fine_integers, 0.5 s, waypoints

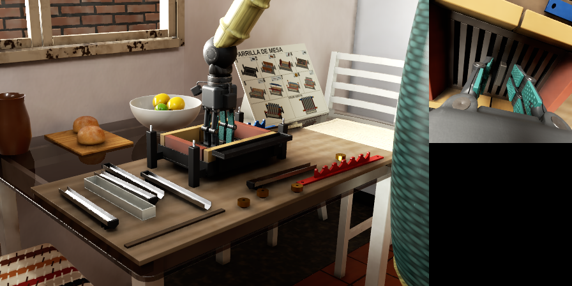R 792 -280 103, -1 0 -100, -13 -99 0, 41. Base. Camera -75 756 515, 62 -73 -30, -76 -65 2
79240,-28027,10318,-31348,1980,128,4086,0,0,0

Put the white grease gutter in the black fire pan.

79158,-27998,11335,-31350,1981,136,4103,1,2,1
